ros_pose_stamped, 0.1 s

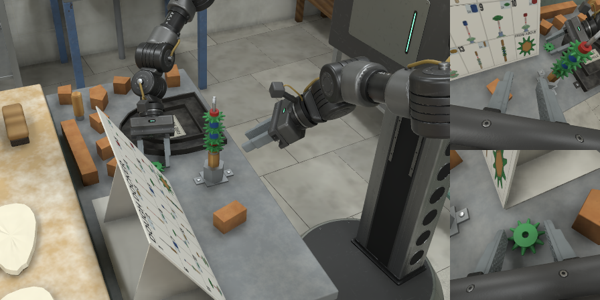R 620 -228 17, 31 70 -64, 91 -41 0, 52. L 508 21 213, 56 -53 -64, -69 -72 0, 34. Base. Camera 1104 833 985, -43 -65 -62, -84 54 2
right_pose: {position: {x: 0.6201, y: -0.2281, z: 0.0168}, orientation: {x: -0.759, y: -0.494, z: -0.356, w: 0.231}}
right_gripper: {position: 0.0525}
left_pose: {position: {x: 0.5079, y: 0.0211, z: 0.2127}, orientation: {x: 0.841, y: -0.336, z: 0.393, w: 0.157}}
left_gripper: {position: 0.0336}
base: {forward: 0.0000, left: 0.0000, turn_left: 0.000}

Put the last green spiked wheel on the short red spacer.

right_pose: {position: {x: 0.6194, y: -0.2276, z: 0.0246}, orientation: {x: -0.759, y: -0.493, z: -0.357, w: 0.229}}
right_gripper: {position: 0.0423}
left_pose: {position: {x: 0.5079, y: 0.0213, z: 0.2130}, orientation: {x: 0.841, y: -0.336, z: 0.393, w: 0.157}}
